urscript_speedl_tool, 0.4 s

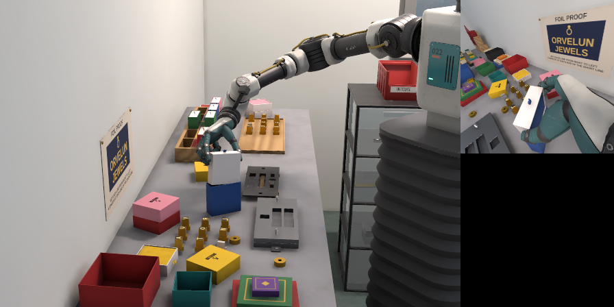R -20 585 1592, 28 64 -72, -90 -8 -42, 80, tips 15 1 124, 24 95 125, 6 95 126, -10 43 56, -22 42 51. Base. Camera 738, 0 34 94, 100 0 0

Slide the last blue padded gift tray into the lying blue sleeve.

speedl(in_tool([-0.012, 0.012, 0.038, 0.16, -0.21, 0.11]), a=5)
rq_move(83)
set_thumb([0.000, 0.000, 0.000])
set_index([0.000, 0.000, 0.000])
set_middle([0.000, 0.000, 0.000])
set_ring([0.000, 0.000, 0.000])
set_little([0.000, 0.000, 0.000])
set_base([0.000, 0.000, 0.000])
